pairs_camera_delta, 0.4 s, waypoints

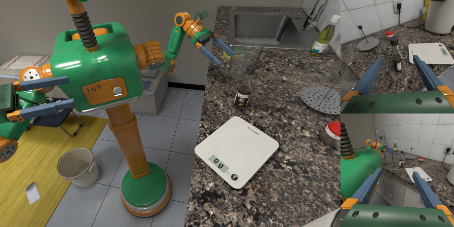R -247 -53 435, 87 -26 41, 47 68 -57, 80. L 206 -212 698, 68 71 -16, -69 55 -47, 80. Camera 1597, -5 -68 -73

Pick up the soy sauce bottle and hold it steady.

R: position x=+1 y=+1 z=+0 | L: position x=+0 y=-2 z=+7 rotation rx=+0.3 ry=-0.4 rz=-0.5
